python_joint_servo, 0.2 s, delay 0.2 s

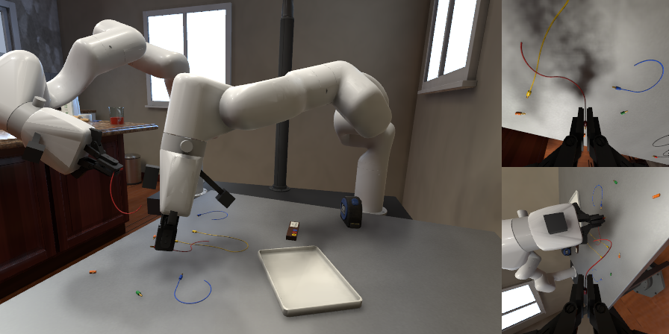R joints 8 38 -31 81 68 106 -39, 622 -253 979, -15 86 -48, 9 -48 -87, 4. L joints 16 61 42 53 -41 63 170, 675 -102 873, 19 -14 -97, 86 50 10, 4. Camera 1123 150 1113, -95 -22 -22, -23 97 2
right.servo_j([0.134, 0.663, -0.539, 1.412, 1.181, 1.853, -0.686])
right.gripper.move(0.004)
left.servo_j([0.272, 1.072, 0.737, 0.920, -0.709, 1.104, 2.963])
left.gripper.move(0.004)

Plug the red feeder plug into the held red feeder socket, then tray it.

right.servo_j([0.148, 0.652, -0.537, 1.429, 1.180, 1.840, -0.684])
right.gripper.move(0.000)
left.servo_j([0.202, 1.002, 0.779, 1.004, -0.638, 1.094, 3.014])
left.gripper.move(0.000)
